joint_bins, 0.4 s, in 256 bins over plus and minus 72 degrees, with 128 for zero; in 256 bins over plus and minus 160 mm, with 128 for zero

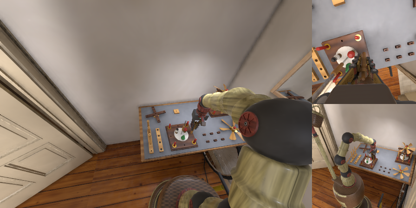R joints 11 -5 33 104 0 47 -8, 481 -88 136, 0 0 -100, -5 -100 0, 15. Torso joints 173. Base. Camera 56 192 825, 69 1 -72, 2 -100 0

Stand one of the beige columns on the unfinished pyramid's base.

128 128 128 128 128 127 79 1 128 128 128 128
